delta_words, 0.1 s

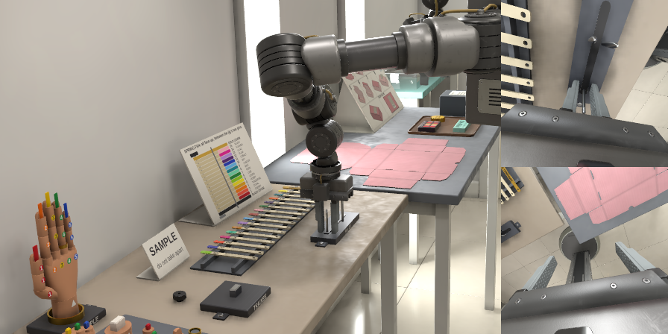R 456 369 2035, 0 100 0, 61 0 79, 110. L 141 638 1693, 1 100 0, 91 -1 -41, 21. Camera 665, -2 28 96, 100 6 0

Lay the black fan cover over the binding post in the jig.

R right 0 tipaway 0 L right 1 away 1 tipaway 0 open 5
